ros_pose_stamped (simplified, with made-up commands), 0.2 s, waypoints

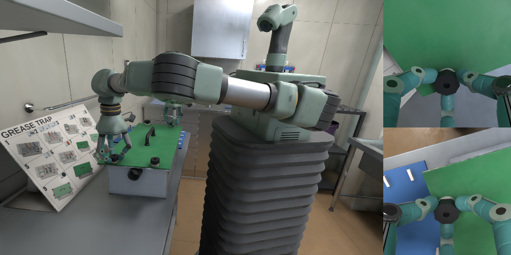R 318 -373 175, 0 0 -100, 88 47 0, 26, tips 0 -21 146, 18 10 146, -19 10 146. L 570 -7 175, 0 0 -100, -98 19 0, 26, tips 0 21 146, 19 -11 146, -18 -10 147. Base. Camera 469 618 492, -24 -92 -32, -97 23 7
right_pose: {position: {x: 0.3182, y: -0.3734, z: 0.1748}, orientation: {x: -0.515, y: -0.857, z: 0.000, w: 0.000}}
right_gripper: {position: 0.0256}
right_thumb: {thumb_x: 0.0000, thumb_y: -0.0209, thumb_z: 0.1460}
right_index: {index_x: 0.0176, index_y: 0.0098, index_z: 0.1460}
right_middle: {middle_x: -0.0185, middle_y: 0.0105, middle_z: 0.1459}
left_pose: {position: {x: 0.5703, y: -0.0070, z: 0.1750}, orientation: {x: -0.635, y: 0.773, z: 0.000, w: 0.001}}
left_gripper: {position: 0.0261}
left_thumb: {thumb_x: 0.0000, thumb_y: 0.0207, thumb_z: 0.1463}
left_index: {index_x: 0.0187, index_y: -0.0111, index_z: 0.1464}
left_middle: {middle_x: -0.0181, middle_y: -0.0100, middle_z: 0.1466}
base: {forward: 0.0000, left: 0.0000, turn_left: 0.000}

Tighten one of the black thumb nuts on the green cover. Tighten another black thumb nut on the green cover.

right_pose: {position: {x: 0.3184, y: -0.3743, z: 0.1753}, orientation: {x: -0.446, y: -0.895, z: 0.000, w: 0.001}}
right_gripper: {position: 0.0294}
right_thumb: {thumb_x: 0.0000, thumb_y: -0.0234, thumb_z: 0.1459}
right_index: {index_x: 0.0196, index_y: 0.0113, index_z: 0.1460}
right_middle: {middle_x: -0.0211, middle_y: 0.0120, middle_z: 0.1459}
left_pose: {position: {x: 0.5699, y: -0.0076, z: 0.1751}, orientation: {x: -0.692, y: 0.722, z: 0.001, w: 0.001}}
left_gripper: {position: 0.0300}
left_thumb: {thumb_x: 0.0000, thumb_y: 0.0232, thumb_z: 0.1463}
left_index: {index_x: 0.0212, index_y: -0.0126, index_z: 0.1464}
left_middle: {middle_x: -0.0201, middle_y: -0.0115, middle_z: 0.1466}
base: {forward: -0.0001, left: -0.0004, turn_left: 0.000}
